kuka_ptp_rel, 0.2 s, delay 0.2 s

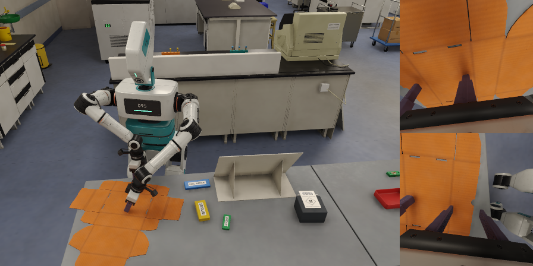R joints 113 -3 -128 104 -77 49 6, 362 19 30, 6 0 -100, -100 1 -6, 80. L joints 97 14 -126 69 -47 44 -57, 547 12 19, 1 -41 -91, 100 -1 1, 0. Torso joints 309. Base. Camera 1526 520 1164, -83 -12 -55, -15 99 1

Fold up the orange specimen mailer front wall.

R: PTP_REL {A1 -1.17, A2 -0.35, A3 -0.47, A4 -1.51, A5 -0.44, A6 -0.14, A7 -1.33}
L: PTP_REL {A1 -0.07, A2 0.01, A3 -0.14, A4 0.15, A5 -0.10, A6 -0.32, A7 0.31}
